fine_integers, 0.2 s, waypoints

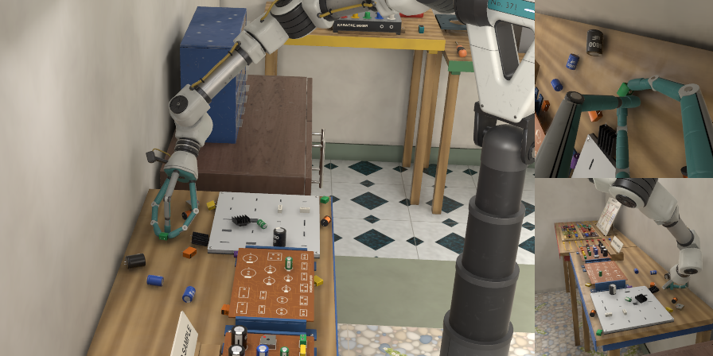R 506 -566 10, 63 40 -67, -56 -37 -74, 19, tips 0 19 187, 15 4 197, -13 4 197. Base. Camera 1498 844 1033, -61 -65 -45, -74 67 2
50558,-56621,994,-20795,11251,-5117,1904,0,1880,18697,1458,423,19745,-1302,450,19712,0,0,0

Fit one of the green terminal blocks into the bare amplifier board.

49943,-55354,3044,-22570,8948,-5570,352,0,1898,18686,-222,298,19198,280,315,19215,6,-17,1
